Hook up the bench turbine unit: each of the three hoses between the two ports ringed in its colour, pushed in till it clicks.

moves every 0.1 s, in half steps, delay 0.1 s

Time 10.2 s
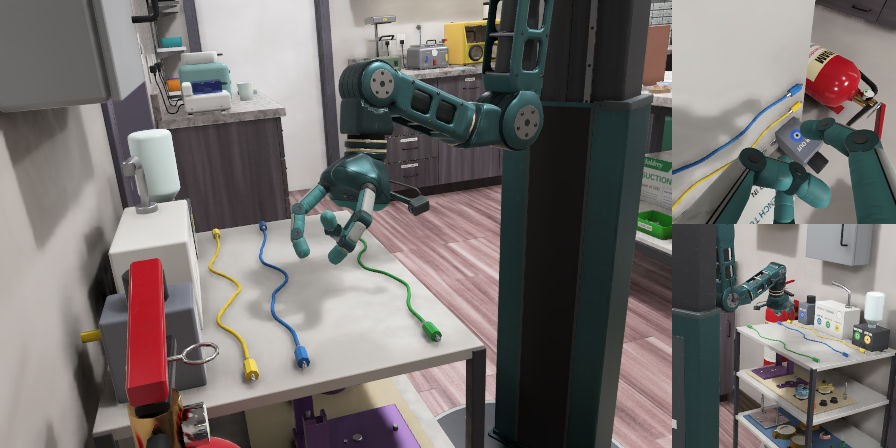C519 R489565411457562434466421449040t500530606i524514652m476514652e565536468

R471500589500556500500
R466502597500562500500
R462502599502564500500
R462504599502564500500
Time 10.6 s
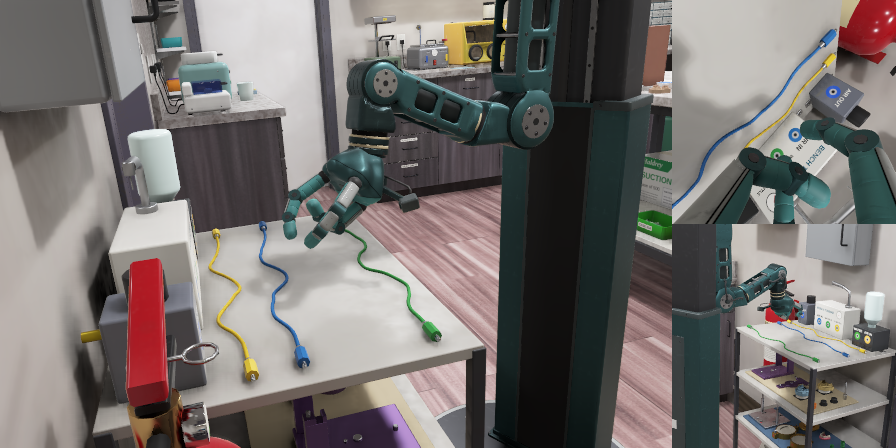C519 R483566429436561454449421465040t500530606i524514652m476514652e570536471

R465502595502562500500
R471502575500550500500
R478500553500536502500
R489500530500520502500
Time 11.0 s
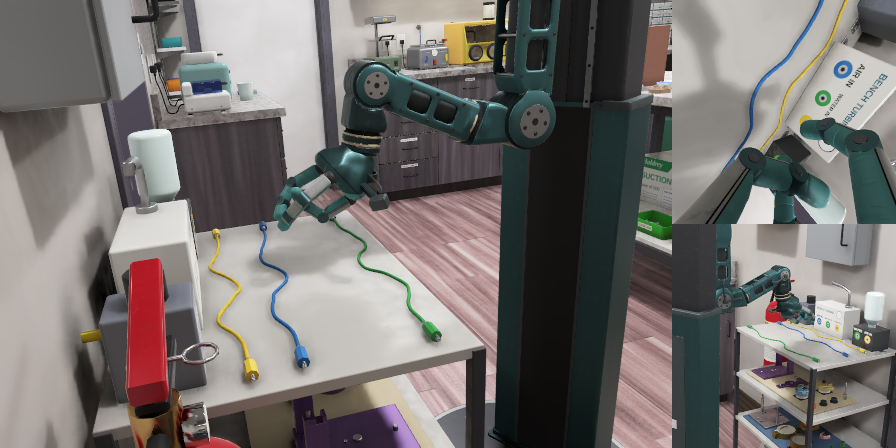C519 R475566449423562485439421489040t500530606i524514652m476514652e570536471

hold
hold
hold
R485514513502496498500
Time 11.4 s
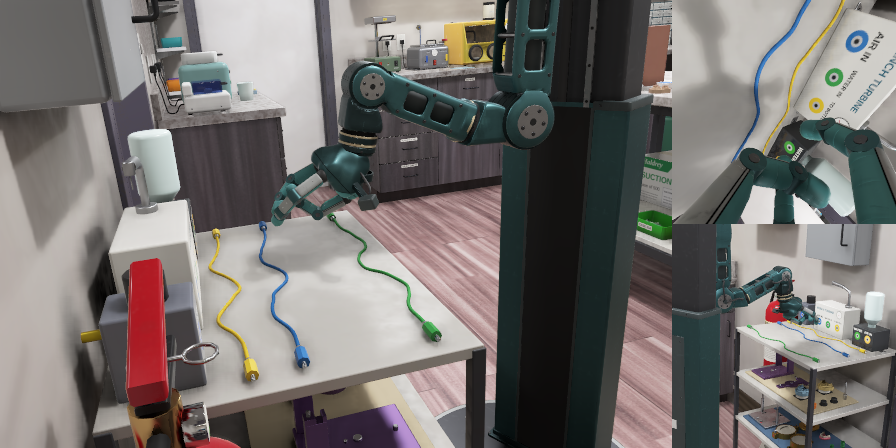C519 R474566453421561492439421494040t500530606i524514652m476514652e570536471

R469528531502492496500
R450540552500490496500
R439544570500486496500
R439534586500484496500
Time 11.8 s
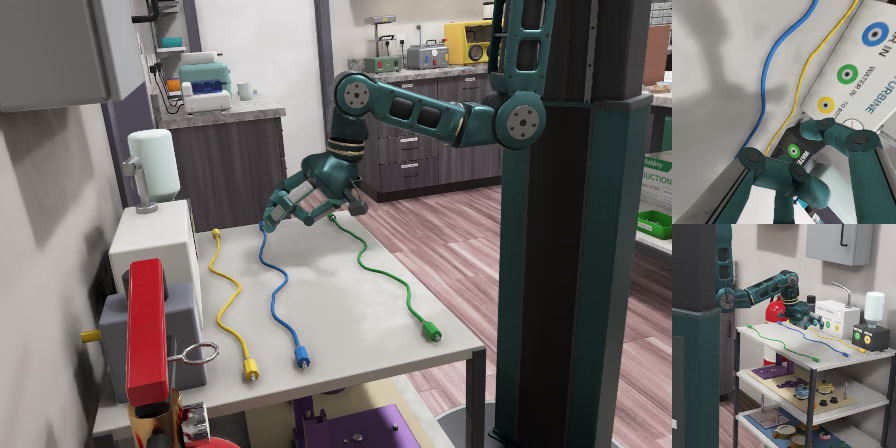C519 R468571459423563489438422491040t500530606i524514652m476514652e565536471

R441518592502482494500
R433502592505484486500
R425490581509484474500
R420484561511488466500
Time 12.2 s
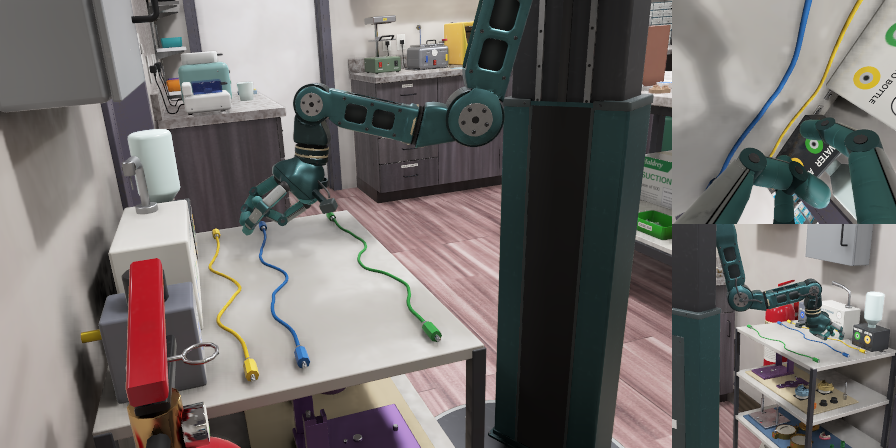C519 R455576477429567480435426482040t500530606i524514652m476514652e549533475

R420486543513492460500
R435498528513494464500
R455516514511494472500
R478522505507496482500
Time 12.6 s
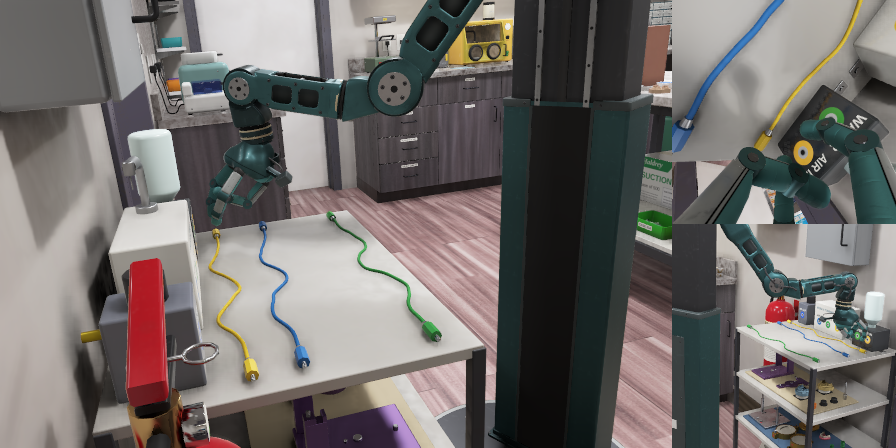C519 R439575488449584482421446471040t500530606i524514652m476514652e519518481

R492512502
hold
hold
hold
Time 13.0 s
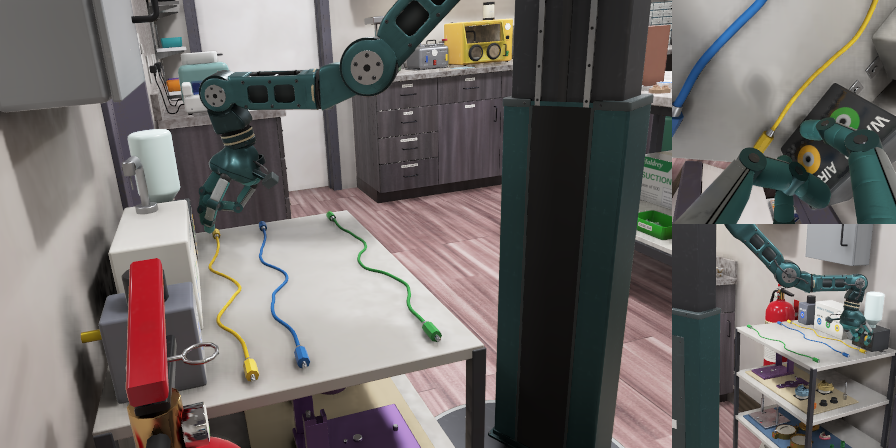C519 R436578488456588483418453468040t500530606i524514652m476514652e512512481

R496518500500498500500
R494532500500496500500
R498532502500496500500
R508526504
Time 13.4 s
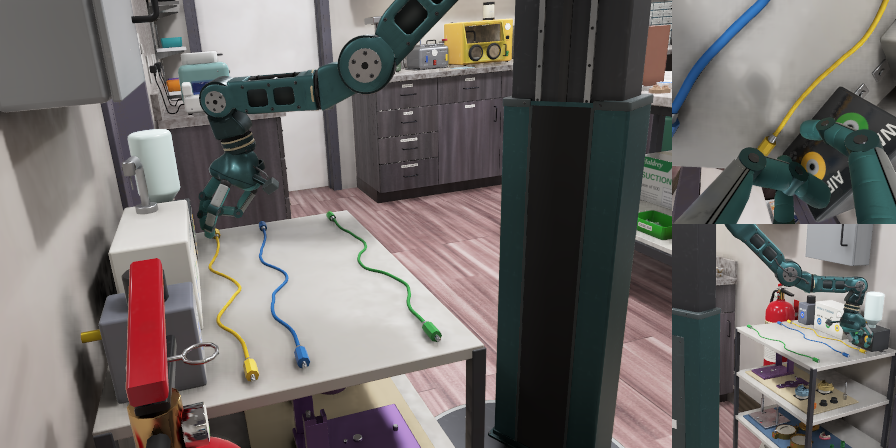C519 R436581488456588482418453467040t500530606i524514652m476514652e510510482

R522514507
R530500507
R522478505
R514460505500504502500
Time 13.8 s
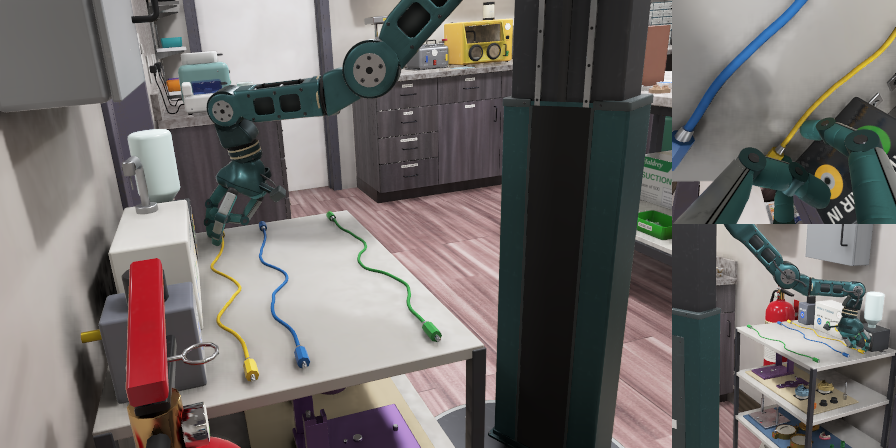C519 R439584489457588482418453466040t500530606i524514652m476514652e514514482

R528458509498522508500
R554466514495542514500
R573472519495554520500
R579476521497560526500
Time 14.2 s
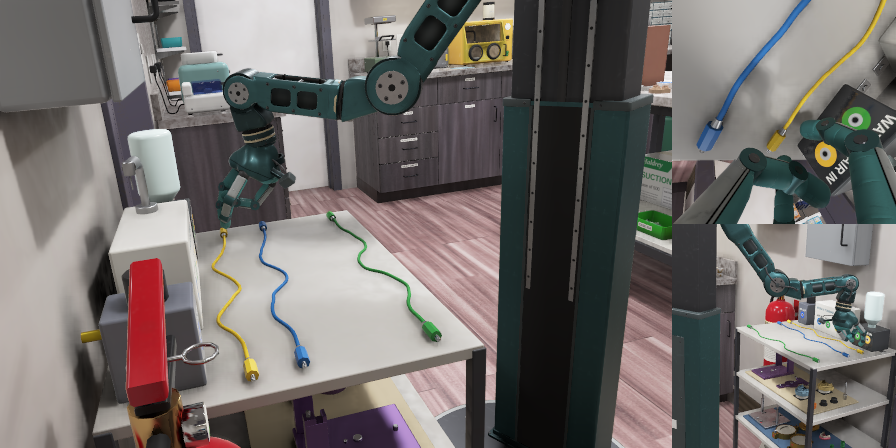C519 R445576492450586488417448480040t500530606i524514652m476514652e524522481

R569482517499562522500
R546490512499564514500
R494504502498564498500
R448516490493562484500
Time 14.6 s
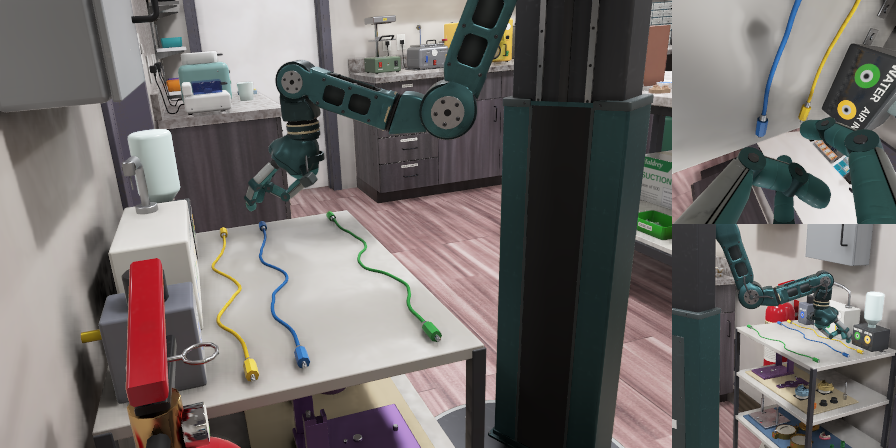C519 R459572496438577513424437516040t500530606i524514652m476514652e544531477

R424520485491560480500
R426520485491558484500
R444516488492546490500
R462510491494534494500
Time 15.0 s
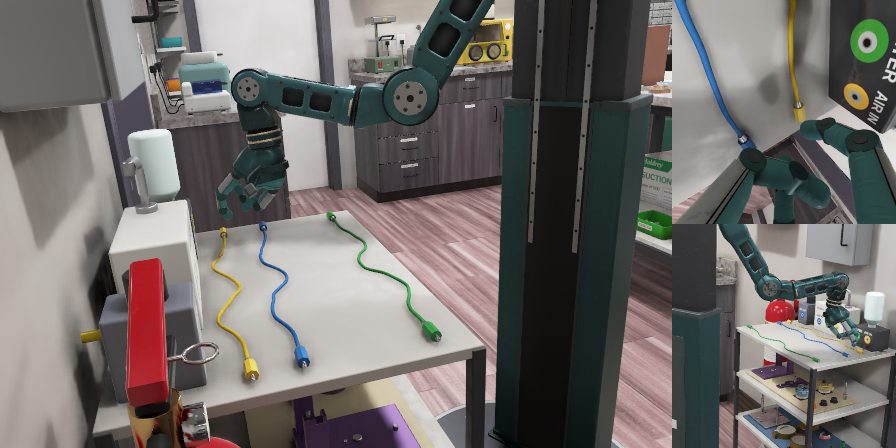C519 R446576494458585533433447551040t500530606i524514652m476514652e525522477

R480504495496520498500
hold
R500502500
hold
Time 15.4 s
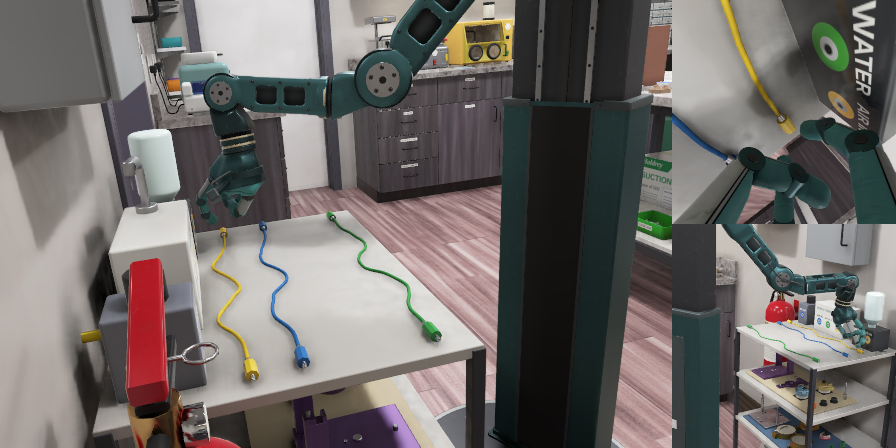C519 R441577493466587537441450563040t500530606i524514652m476514652e516516477

R500502500500498500500
R500512500500496500500
R498526498500492500500
R498534498500490500500
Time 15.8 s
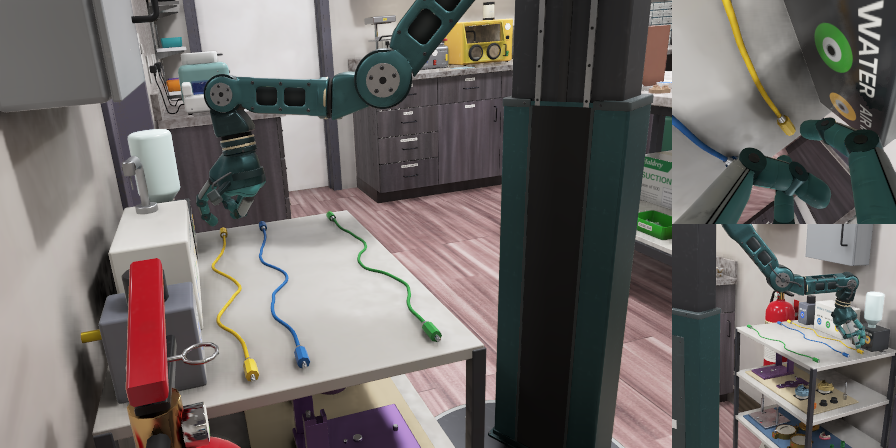C519 R441578493465587536440450562040t500530606i524514652m476514652e516516477

R498534498500488500500
R498522500
R500508500
Ri500500501m500500501
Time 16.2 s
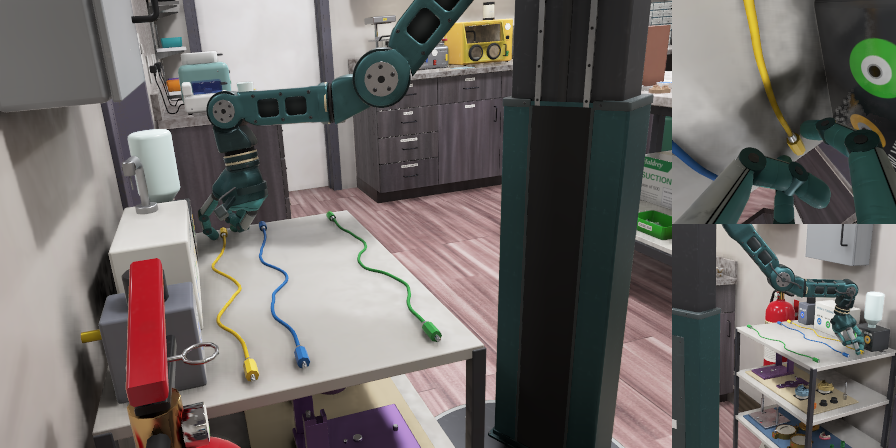C519 R441585493463587534436450558040t500530606i524514652m476514652e516516477

hold
Rm501500501
R500502500i500500501
R500500500
hold
R500500500
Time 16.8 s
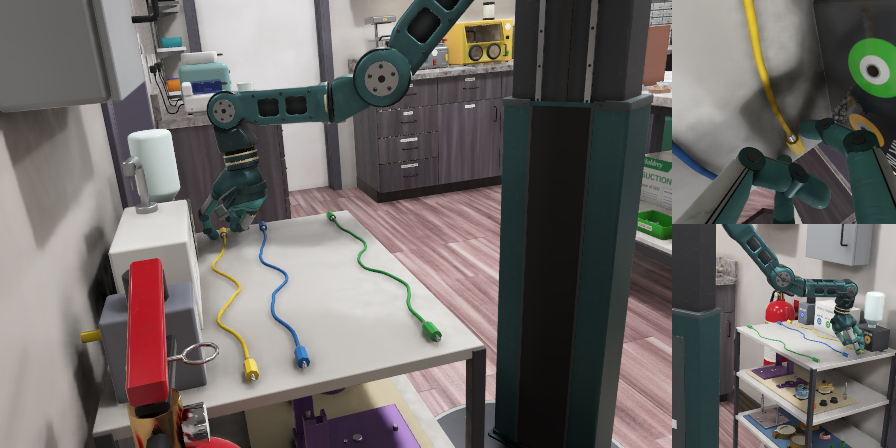C519 R441584492463587534436450558040t500530606i524514653m477514653e516516477

Ri500500499m500500499
Ri500500498
hold
R500498500
R500496500i501500500
Ri500500501
R500498500
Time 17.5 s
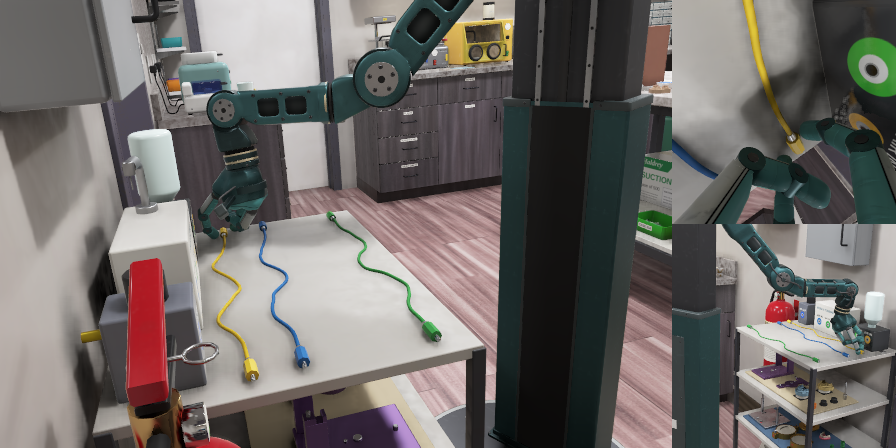C519 R441584492463587533436450558039t500530606i523513651m477513652e516516477

Ri500500501
hold
Ri493496500m507496500
Ri488493497m513493496
Ri484491492m516491492
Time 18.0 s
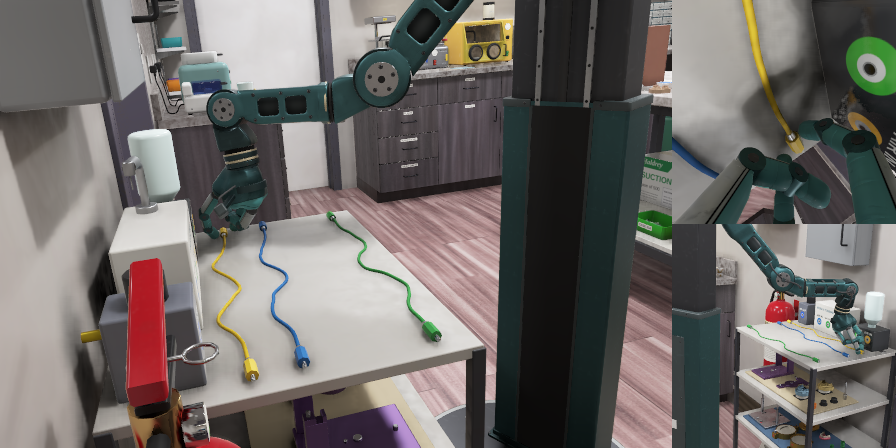C519 R441584493463587533436450558035t500530606i521512653m480512652e516516477

Ri484491491m516491491
Ri485491490m515491490
Ri485492490m515492490
hold
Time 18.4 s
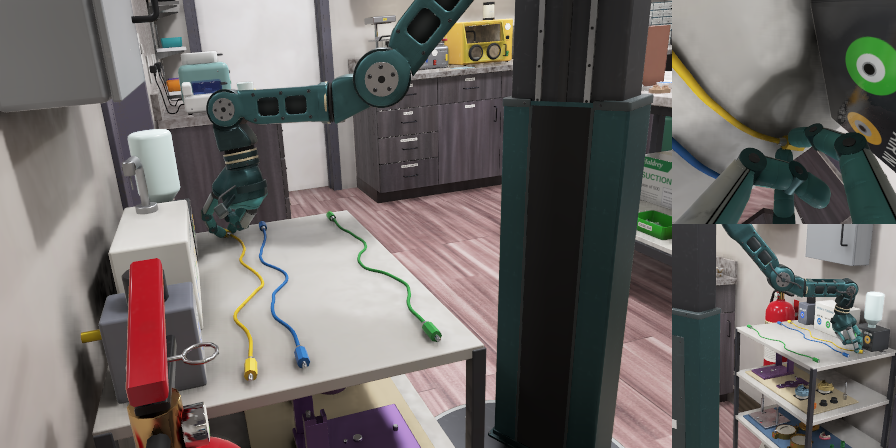C519 R441584493463587533436450558022t500530606i512507648m488507648e516516477

hold
Rt500499498
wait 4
R504484500500492500500
R508470500500482500500
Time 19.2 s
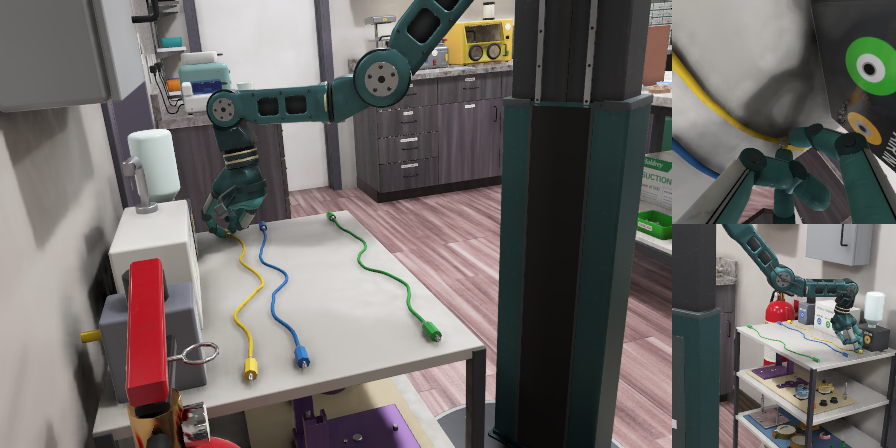C519 R441584493463587533436450558022t500529604i512507648m488507648e516516477

R512472500500466500500
R514484501500452500500
R514492501500446500500
R510496498500444500500
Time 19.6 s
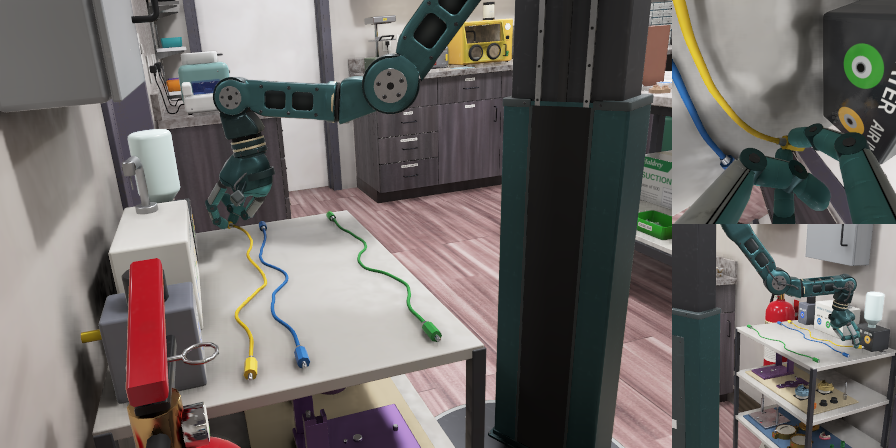C519 R443579492456587524424450542022t500529605i512507648m488507648e520519478

R506498496500444500500
R502500496500444500500
R498502496502444500500
R496502496502444500500
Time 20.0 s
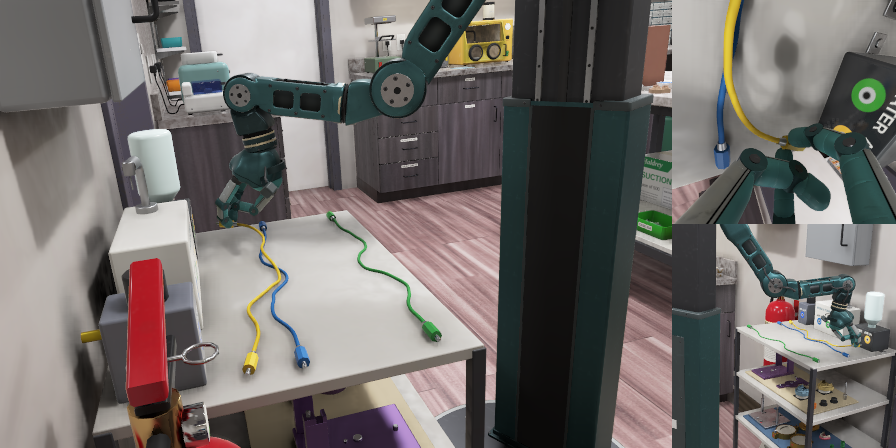C519 R444578491450587504414450509022t500529604i512507648m488507648e523521479

R496502498500454500500
R496502498500466500500
R498500498500482500500
hold
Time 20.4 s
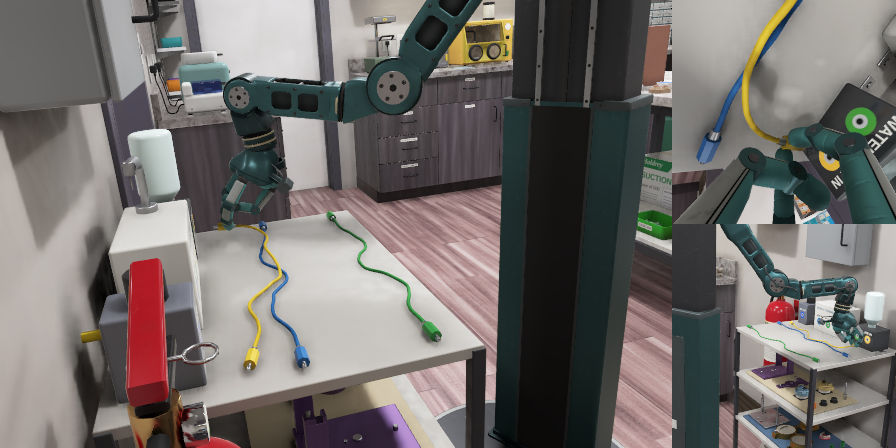C519 R443579490451587488416450480022t500529604i512507648m488507648e522520481

R500500500
hold
hold
R490492500502496496500
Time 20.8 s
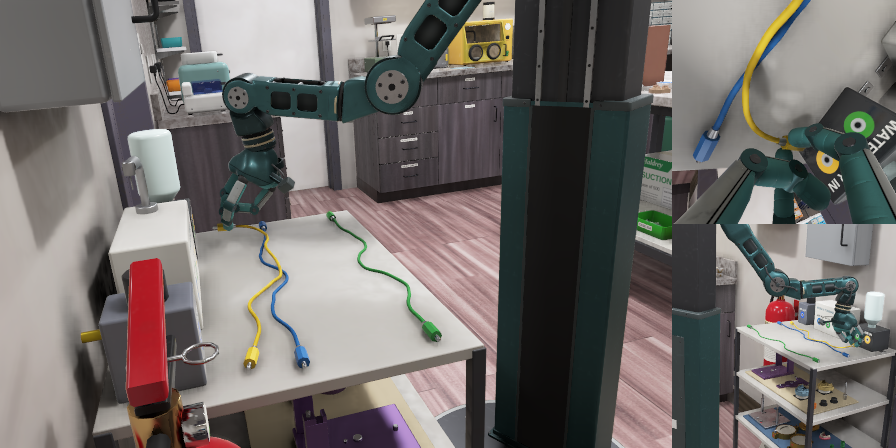C519 R443579490452587487416450477022t500529604i512507648m488507648e521520481

R476480503502494492500
R468476503502494492500
R472482501502494494500
R476490499
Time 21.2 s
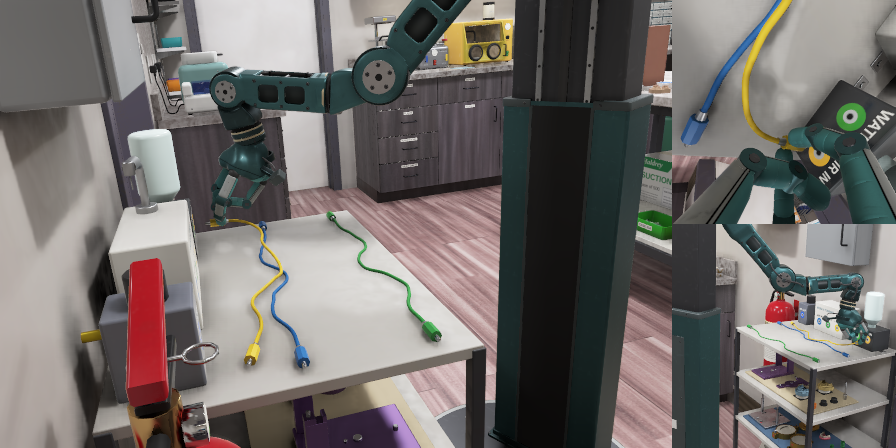C519 R439576490456589487415454474022t500529604i512507648m488507648e515515482

R480494497
R484498495
R484498495
R484500495
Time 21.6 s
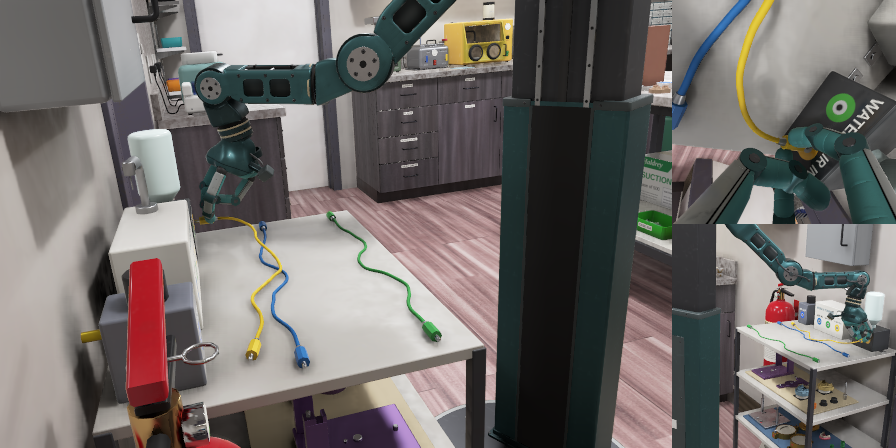C519 R435575490457589486415455472022t500529605i512507648m488507648e510510482

R482498495
R480496493
R478496493
R482498495
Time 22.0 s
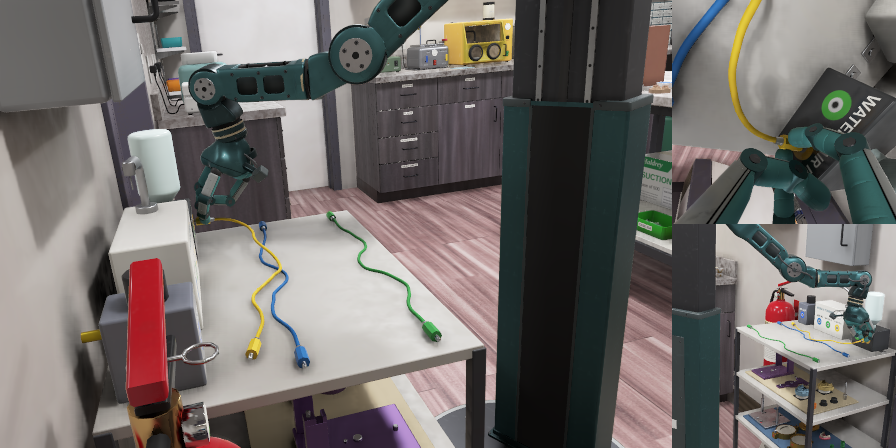C519 R433575489457589486415455472022t500529604i512507648m488507648e507506482

hold
hold
Rt500501502
hold
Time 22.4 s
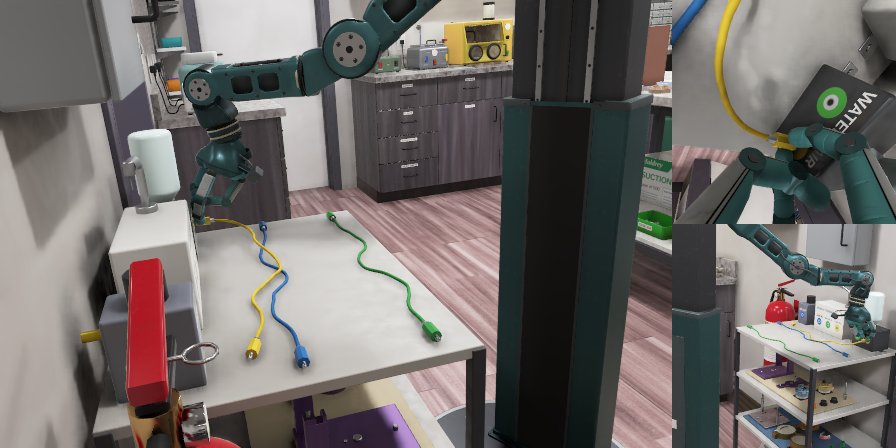C519 R431575489457589486415455473022t500529604i512507648m488507648e505504482

hold
R496500498t500500498
hold
Rt500499498
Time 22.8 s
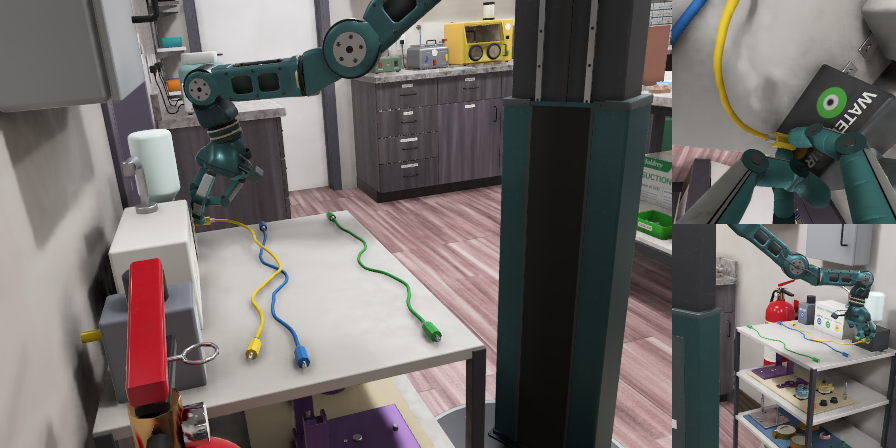C519 R431575489457589487415455473022t500530606i512507648m488507648e505504482

hold
hold
Rt500500501i499500498m501500498
Ri507504499m493504499
Rt500501502
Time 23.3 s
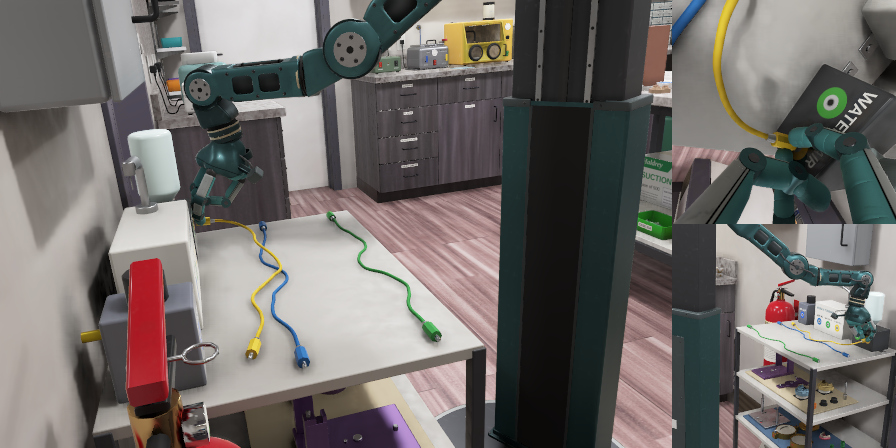C519 R431575489457589487415455473022t500529604i513507648m488507648e505504481

Ri507504498m493504498
R496498500i508504499m492504498
Rt500499498i504502500m491505500
Ri503502502m487508504
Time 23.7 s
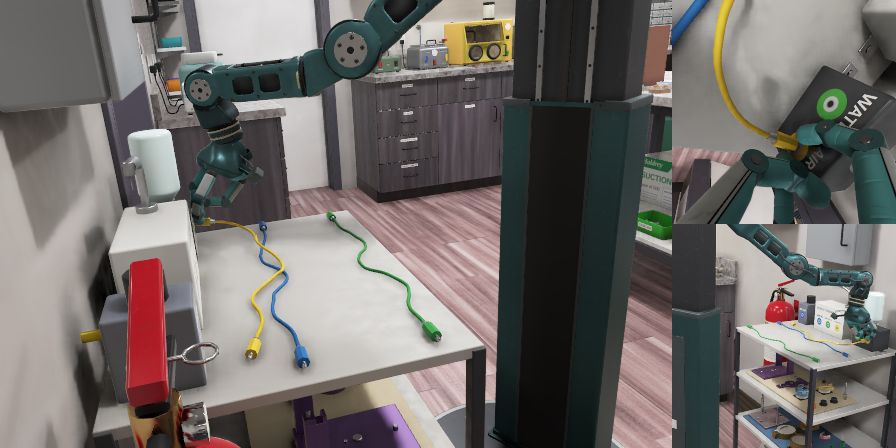C519 R431575489457589487415455473031t500530606i521512646m485509643e505505481

Ri503502504m484509506
Ri502501504m488507505
Ri501501503m491505504
Rt500500501i499499500m496502504
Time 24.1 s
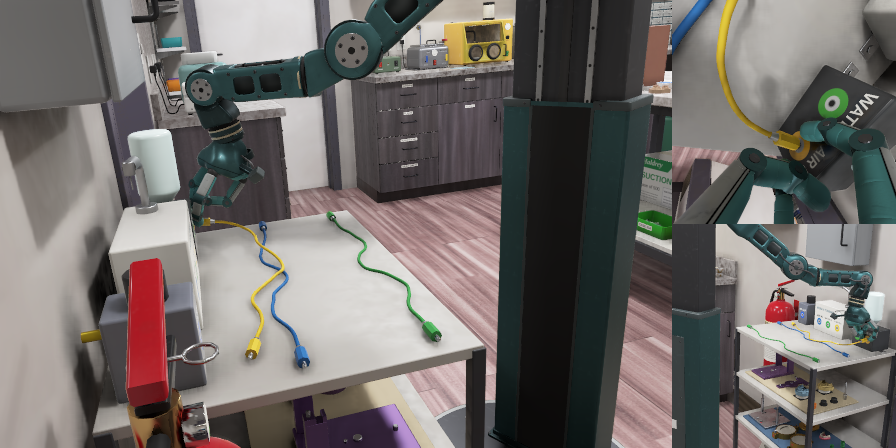C519 R432575489457589487415455473040t500529604i524514650m476514647e505505482

Ri498499498m500500503
R494500498t500501502m503498503
R502502498t500501502m504498502
R512504498i500500499m504498501
R514502501500498498500
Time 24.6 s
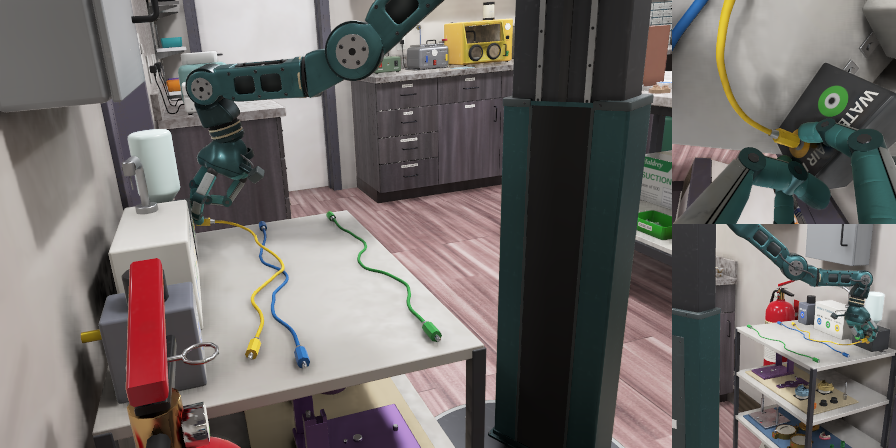C519 R432575489456589487415454473036t500529606i522513648m479512649e506506482

Ri499500502m500500501
Ri499499503m499501502
Ri498499503
Ri499499503m499500502
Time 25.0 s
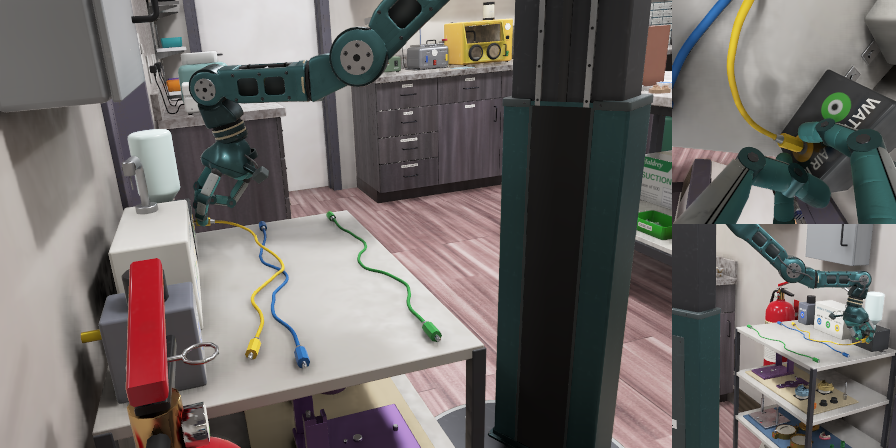C519 R433575489457589486415455472035t500530607i522512650m480511651e508508481

R506506500498502504500
R516510503498506506500
R522512503498508508500
R518508503498506508500
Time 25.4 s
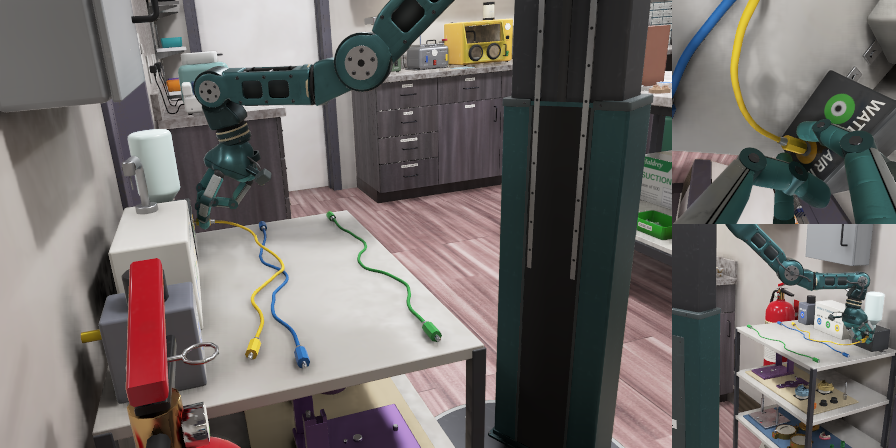C519 R435576489455588486415453474035t500530606i521512653m479512652e511511482

R512506500
hold
R500502500
hold
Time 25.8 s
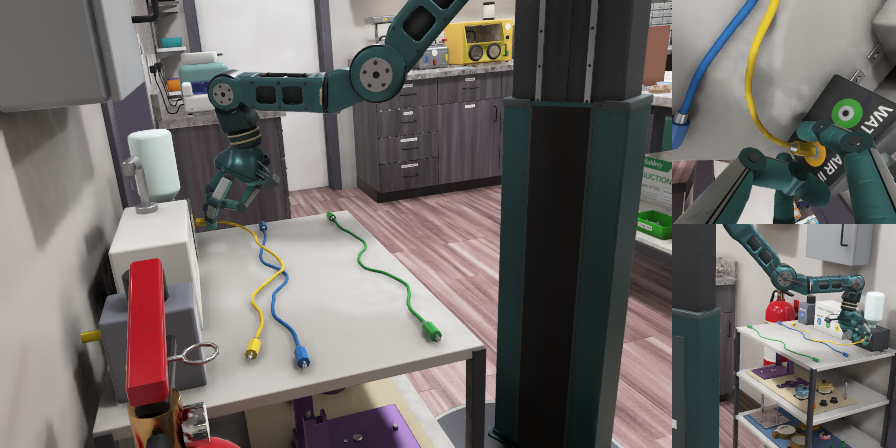C519 R437577490452587487417450477035t500530607i521512653m479512652e515515481

Ri492495500m509495500
Ri484491492m515491492
Ri484491492m516491492
Ri485491490m515491490
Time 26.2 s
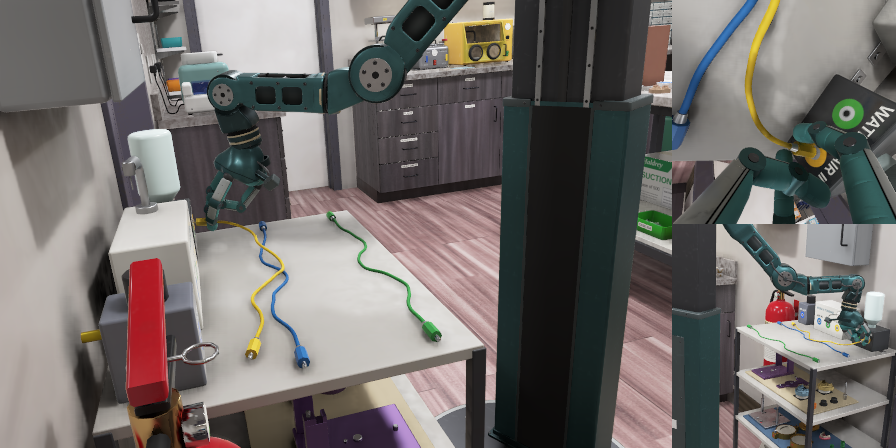C519 R437577490452587487416450477025t500530606i514508651m486508651e515515481

Ri485492490m515492490
Ri485492490
Rm514492490
hold
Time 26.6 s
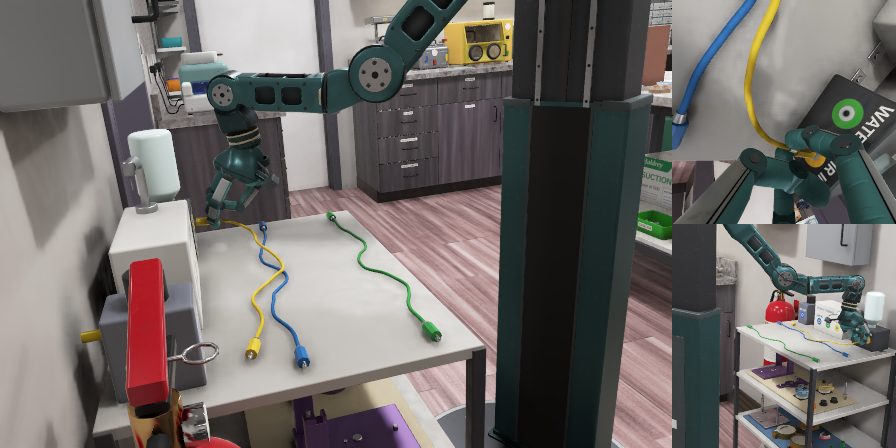C519 R437577490452587487416450477017t500530607i509505648m491505648e515515481

hold
hold
R496498502500502500500
R490498502
R484496499
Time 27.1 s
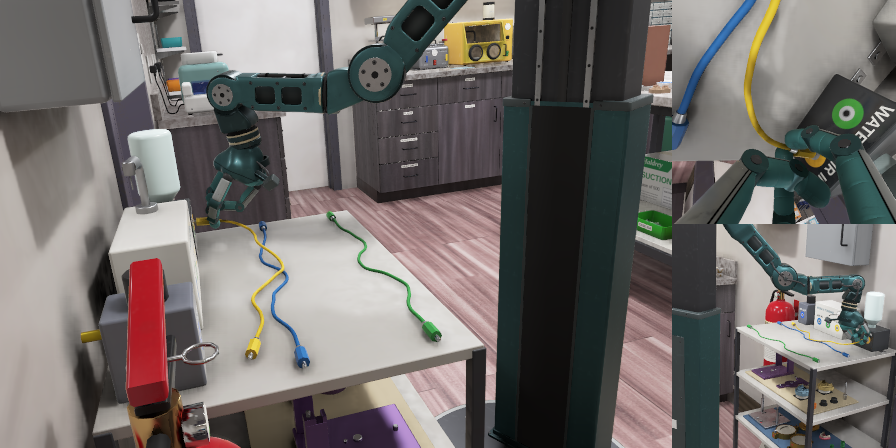C519 R437577490452587487416450477017t500530607i509505648m491505648e515514482

R480494497
R474494495t500499498
R472496495
R478496495t500500499
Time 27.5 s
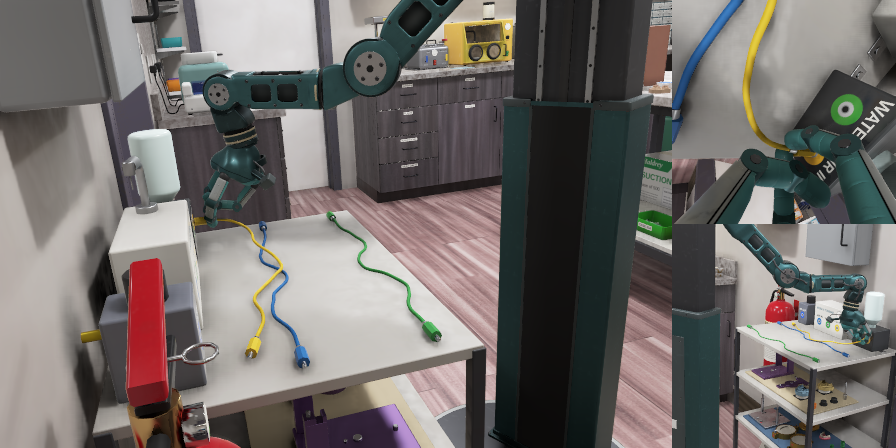C519 R435577490452587487416451478017t500530606i508505647m491505647e512512482

Rt500500501
hold
hold
R488498500
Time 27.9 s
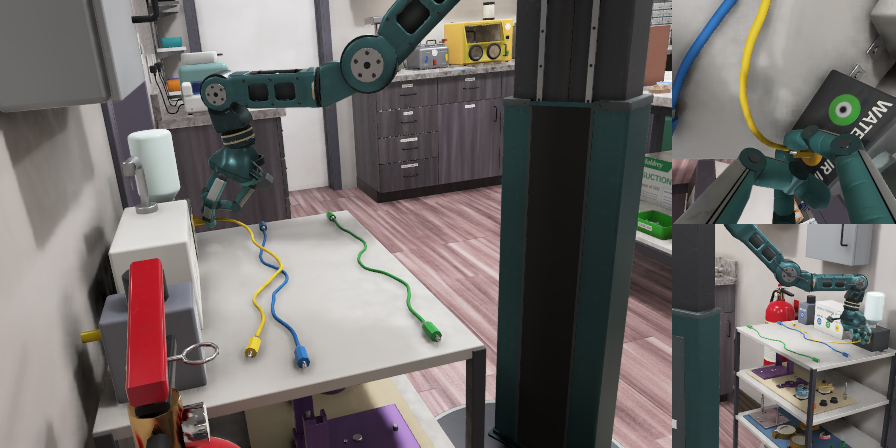C519 R435577490453587487416451478016t500529606i508505647m492505647e511511482

R494498500
R500500502
R506500502
R506500502
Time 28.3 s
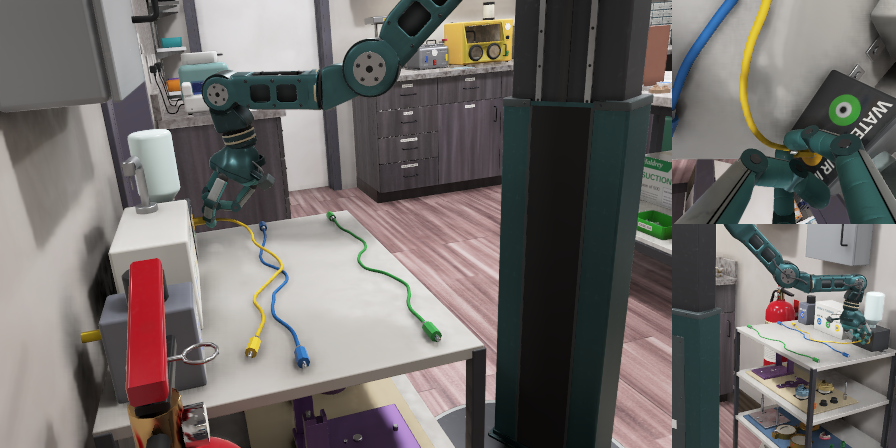C519 R435577490452587487416450478016t500529606i508505647m492505647e513513482

Rt500500499
hold
Rt500500501
R504500500i503502499m497502499
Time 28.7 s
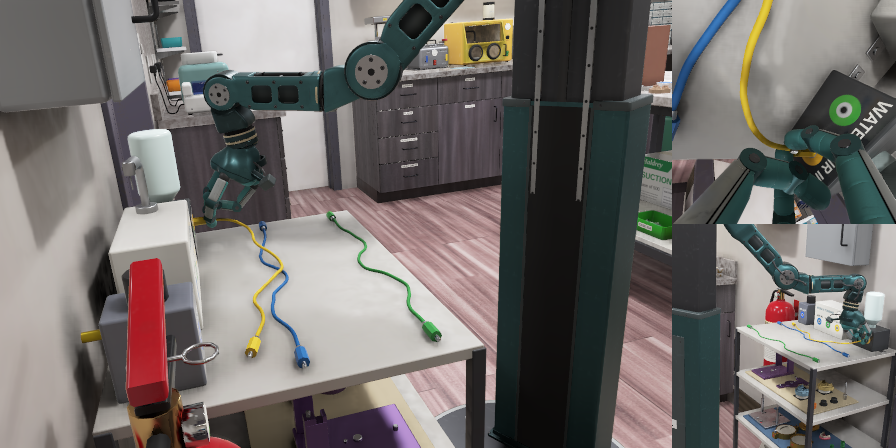C519 R435577490452587487416450478016t500529605i508505647m491505647e513513482

Ri507504499m493504499
Ri507504499m493504499
Rt500500498i507504499m493504499
Rt500500497i512507503m488507503
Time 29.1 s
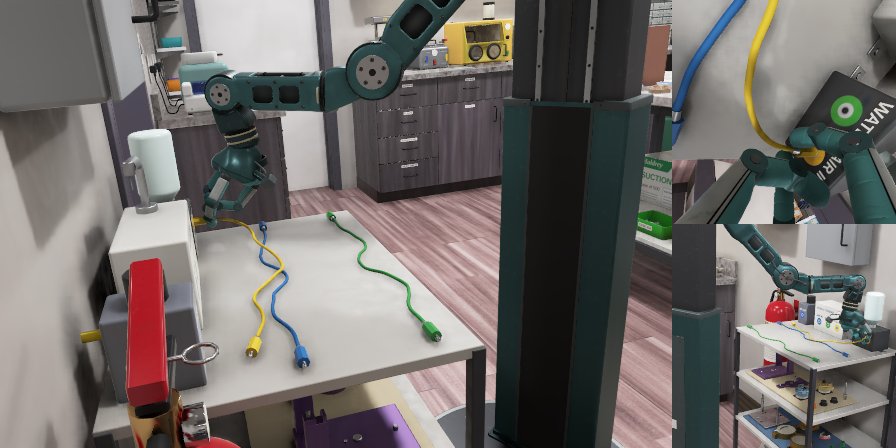C519 R436577490452587487416450478026t500529606i515508646m485508646e514514482

Ri510506505m491505505
Ri505503504m495503504
Rt500500501i501501503m499501503
Rm500500502
Rt500500502
